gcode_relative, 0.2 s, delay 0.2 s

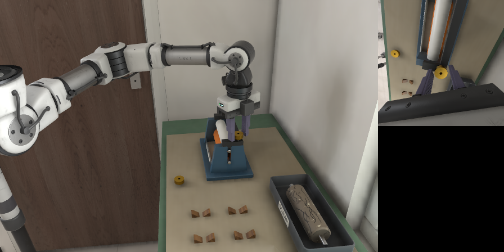R 784 62 151, 2 0 -100, 97 24 2, 38. Base. Camera 463 -614 583, 22 85 -48, 96 -28 -5

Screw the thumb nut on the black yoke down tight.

G91 G1 X0.0 Y0.0 Z0.0 A-0.1 B0.1 C23.7 S38.2
